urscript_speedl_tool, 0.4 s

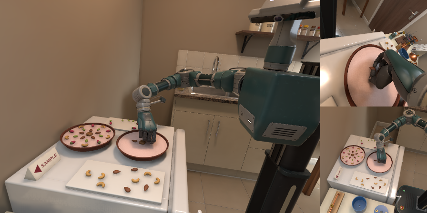R -13 400 641, 0 100 1, 38 1 -92, 2, tips 18 34 106, 19 58 108, 7 43 67, -10 42 59, -22 40 53. Base. Camera 432, 3 33 94, 100 -9 0

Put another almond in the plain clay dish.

speedl(in_tool([0.002, 0.001, 0.001, 0.00, 0.00, 0.00]), a=5)
rq_move(242)
set_thumb([0.000, -0.012, 0.003])
set_index([-0.002, 0.016, 0.006])
set_middle([0.000, 0.000, 0.000])
set_ring([0.000, 0.000, 0.000])
set_little([0.000, 0.000, 0.000])
set_base([0.000, 0.000, 0.000])
